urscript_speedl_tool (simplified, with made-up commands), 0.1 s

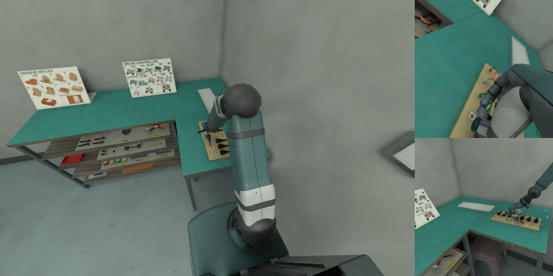R -15 691 628, -6 100 1, -17 -2 99, 0, tips 18 36 106, 19 54 108, 6 44 63. Base. Head -14 49. Camera 746, 0 75 66, 100 0 0

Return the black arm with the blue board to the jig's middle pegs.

speedl(in_tool([0.005, -0.008, -0.049, 0.00, 0.00, 0.00]), a=5)
rq_move(255)
set_thumb([0.000, 0.000, 0.000])
set_index([0.000, 0.000, 0.000])
set_middle([0.000, 0.000, 0.000])
set_base([0.000, 0.000, 0.00])
set_head([0.00, 0.00])
